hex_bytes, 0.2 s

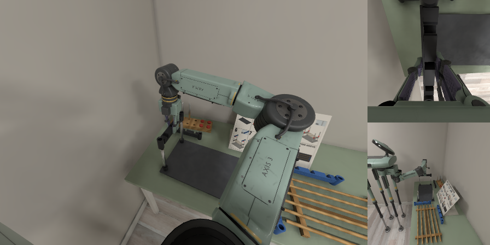R -57 396 442, 0 100 -1, 92 0 -40, 25. Base. Camera 624, 0 64 77, 100 0 0

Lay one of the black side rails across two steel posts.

7FE80188B800800800FFD800800800
